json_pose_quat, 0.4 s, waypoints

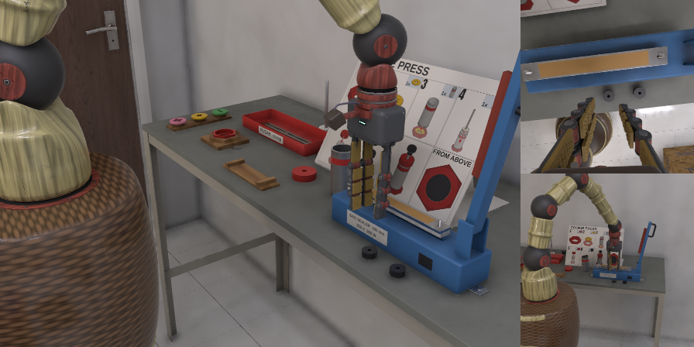R 527 -250 931, 0 0 -100, -1 -100 0, 38. Base. Camera -62 -942 1385, 43 81 -40, 87 -49 -3
{"arm": {"position": [0.527, -0.250, 0.931], "rotation": [0.002, -1.000, 0.005, 0.001], "gripper": 0.038}, "base": [0.000, 0.000, 0.000]}

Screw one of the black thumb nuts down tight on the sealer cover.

{"arm": {"position": [0.528, -0.253, 0.845], "rotation": [0.000, -0.999, -0.033, -0.003]}}
